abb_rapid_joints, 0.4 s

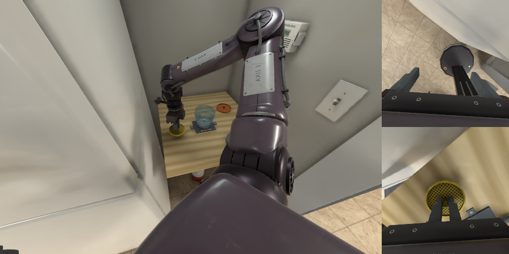R joints -29 127 9 106 -57 24 107, 439 -413 53, 0 0 -100, 32 -95 0, 12. L joints 163 40 -118 129 -75 56 162, 322 146 269, 0 0 -100, -18 -98 0, 110. Torso joints 734. Base. Head -54 45. Camera 103 -68 528, 41 -58 -70, -81 -58 0
T_ROB_R: MoveAbsJ [-28.7,127.1,9.0,106.3,-56.6,23.7,107.4], vmax, fine, tool0;
T_ROB_R: g_MoveTo 12.4;
T_ROB_L: MoveAbsJ [163.2,39.6,-117.6,128.6,-75.3,56.1,162.4], vmax, fine, tool0;
T_ROB_L: g_MoveTo 110.0;
Set_torso [734.2];
Set_base [0.0,0.0,0.0];
Set_head [-54.4,44.5];

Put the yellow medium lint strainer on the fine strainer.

T_ROB_R: MoveAbsJ [-13.5,128.3,3.9,105.4,-66.4,32.1,99.7], vmax, fine, tool0;
T_ROB_R: g_MoveTo 0.4;
T_ROB_L: MoveAbsJ [163.1,39.5,-117.6,128.5,-75.3,56.1,162.4], vmax, fine, tool0;
Set_base [-0.1,0.1,0.0];
